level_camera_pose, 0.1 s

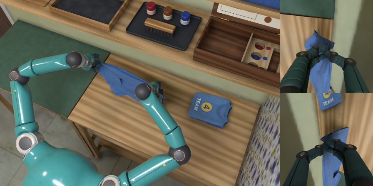R 10 1223 744, 28 81 51, -39 58 -71, 0, tips 0 -3 141, 12 7 144, -12 5 144. L -310 1223 930, 27 82 50, 40 -57 72, 0, tips 0 3 141, 12 -7 144, -12 -6 144. Base. Camera 1506, -6 86 51, 100 7 0
R503806436528581551461558429000t500500500i500500500m500500500 L422806483527582550540443572000t500500500i500500500m500500500 B500500500

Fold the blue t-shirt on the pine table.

Rt500526480i500475486m500477487 Lt500472479i500525485m500525485
